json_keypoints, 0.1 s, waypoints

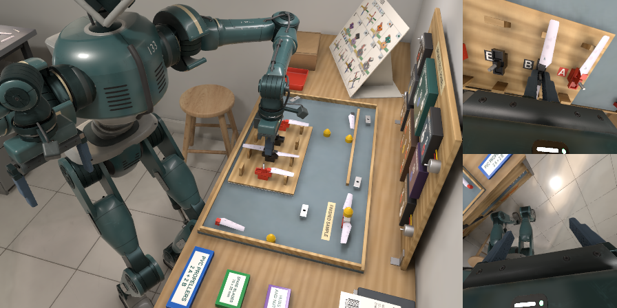R 280 -302 1059, 0 0 -100, 4 -100 0, 110. L 348 253 833, 0 -1 -100, 44 -90 1, 11. Base. Camera 910 -468 1589, -54 54 -65, 73 69 -3
{"right": {"points": [280.1, -302.0, 1179.3, 277.5, -237.1, 1059.2, 282.9, -367.0, 1059.3]}, "left": {"points": [348.4, 254.2, 952.6, 354.9, 239.6, 832.7, 341.5, 267.2, 832.6]}, "base": [0.0, 0.0, 0.000]}

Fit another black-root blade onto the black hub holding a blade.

{"right": {"points": [280.8, -302.4, 1179.3, 278.4, -237.3, 1059.4, 283.1, -367.2, 1059.2]}, "left": {"points": [348.6, 250.9, 951.4, 352.8, 241.1, 831.4, 344.0, 259.1, 831.3]}, "base": [-0.2, 0.1, 0.000]}
